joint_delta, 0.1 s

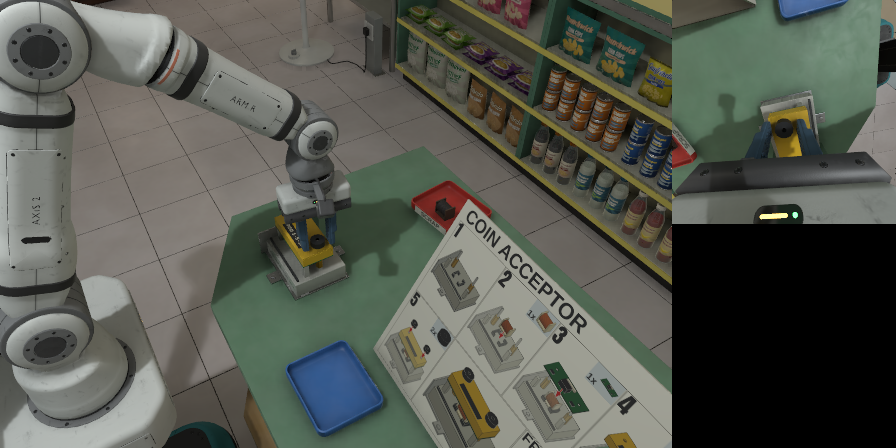R joints 0 14 120 0 47 99, 486 -2 103, 0 0 -100, -99 16 0, 36. Torso joints 422. Base. Camera 195 -640 807, 33 64 -69, 87 -49 -4

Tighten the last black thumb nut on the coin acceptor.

R501473484500543499534 B500500500
